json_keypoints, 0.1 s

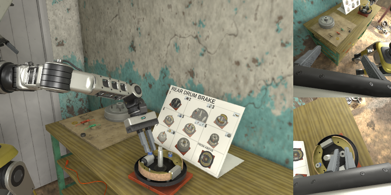R -12 -696 147, -41 -38 -83, -68 73 0, 15. L 411 123 389, -7 -77 -64, -98 16 -9, 110. Base. Camera -825 -841 631, 93 17 -34, 18 -98 -2
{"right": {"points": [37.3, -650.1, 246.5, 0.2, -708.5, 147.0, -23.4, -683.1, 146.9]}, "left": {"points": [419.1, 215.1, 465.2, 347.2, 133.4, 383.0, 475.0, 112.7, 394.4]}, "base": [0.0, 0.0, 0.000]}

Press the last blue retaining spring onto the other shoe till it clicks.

{"right": {"points": [18.9, -654.0, 225.9, -25.2, -705.4, 126.3, -38.5, -689.9, 126.3]}, "left": {"points": [419.2, 215.1, 465.4, 347.2, 133.4, 383.1, 475.0, 112.7, 394.5]}}
